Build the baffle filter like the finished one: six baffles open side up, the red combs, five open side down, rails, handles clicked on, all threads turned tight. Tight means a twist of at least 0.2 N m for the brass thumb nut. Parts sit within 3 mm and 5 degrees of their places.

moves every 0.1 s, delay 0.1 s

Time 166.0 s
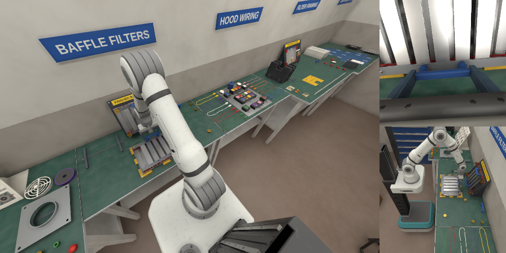C550 R435677377500600501417500445097e468543335

hold
hold
R500501500499500500510
R500501500499500500507
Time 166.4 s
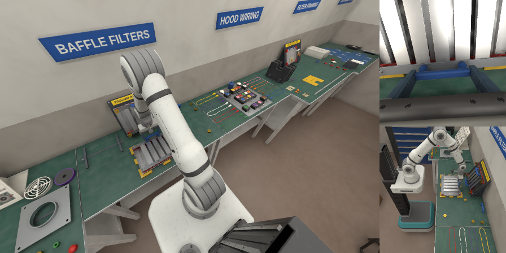C550 R436677377500600501417500445097e468542334

hold
R500500500
R500498500
R500490500
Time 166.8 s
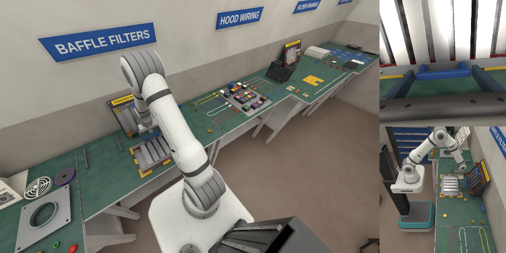C550 R436678376500600501417500445107e468543335

R501479501500499501500
R505464504501497501500
R511456510501494500500
R520466521501488500500
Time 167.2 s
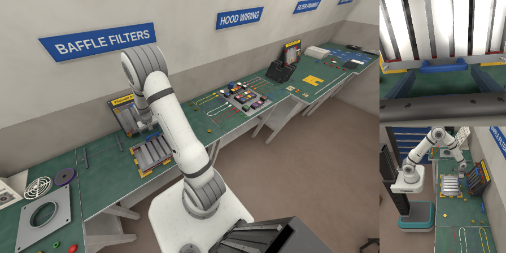C550 R436669377499600501418500443104e472538331

R528484531501483501460
R533499535501480501460
R534505535502480500460
R534508535503480500460
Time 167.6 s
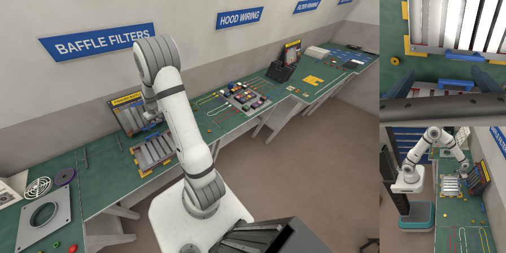C550 R445660387498600502429500429104e481535332

R534508535503480500460
R534508535502481500460
R533508535502481500460
R533508534503480500464
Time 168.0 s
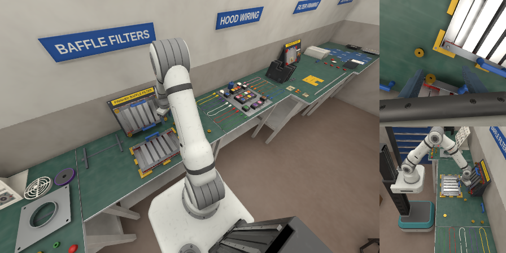C550 R462664403497600505456503410066e487539340

R534508534503480500500
R533507535503480500500
R532508535503480500500
R526508536504480499500
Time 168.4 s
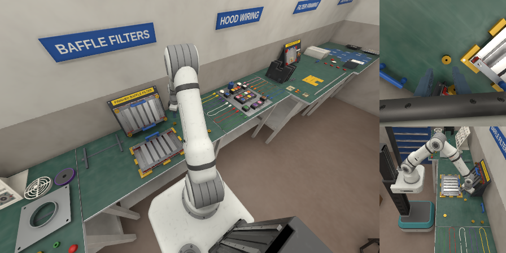C550 R476667418495600507484506402031e495544349

R518508536504481499500
R507508537503481499500
R498508538503480499500
R488508539504480499500
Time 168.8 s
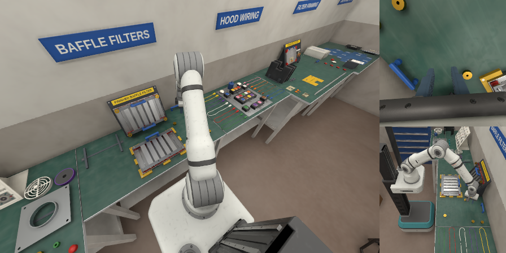C550 R484670433494599509512510401030e499553357

R480508539504481499500
R474508539503481499500
R474507538503482499500
R479506530503485499500
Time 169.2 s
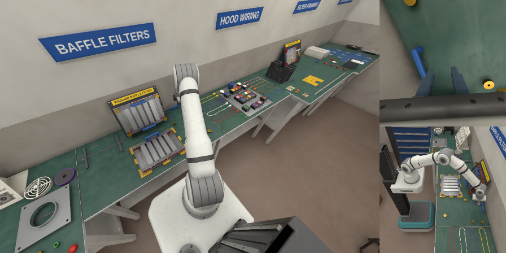C550 R477674450492599511540513409030e496567366

R486503520503490500500
R493501510502495500500
hold
hold
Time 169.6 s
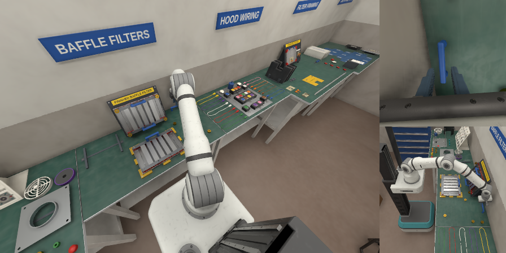C550 R470675459491599513554516417030e493577370

hold
hold
hold
R500506500501502501500
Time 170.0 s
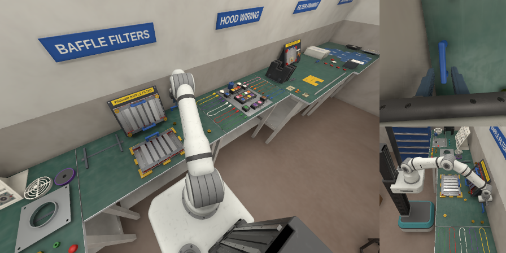C550 R470675459492599513554516417030e492577370

R500512501502503501500
R500515502501503501500
R499515503
R499514502
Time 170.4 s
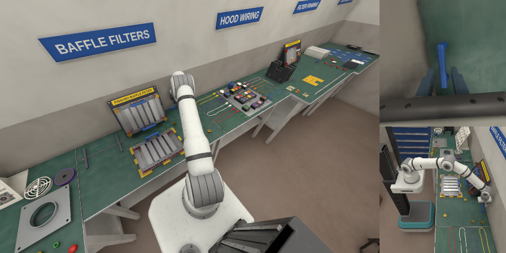C550 R470680460491598515551518416030e492578371

R499512501
R499509501
R499508501
hold
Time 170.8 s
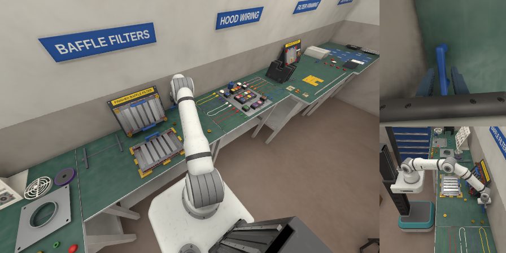C550 R470685461491598515551518416030e492583372

hold
R500500500501500500470
hold
hold
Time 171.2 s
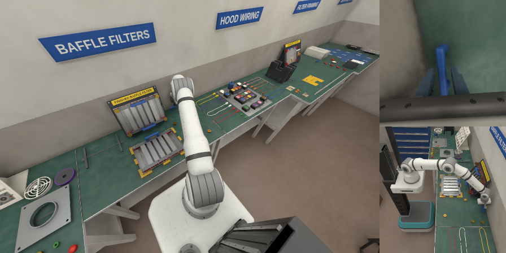C550 R470686461490598516551519416026e492583372

hold
hold
hold
hold
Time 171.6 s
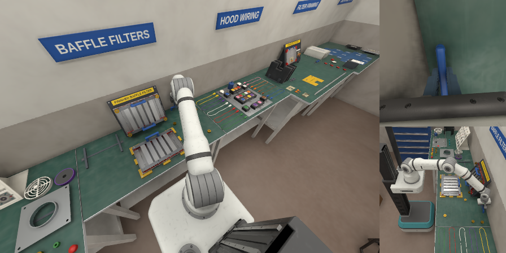C550 R470686461491598516551519416013e492583372

hold
R500490500
R501480497
R502473482
R504475464
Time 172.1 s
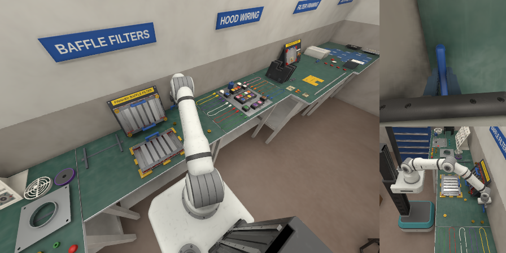C550 R470682460490598516551519416013e492580371

R505482451
R507491445
R507497443
R507497442
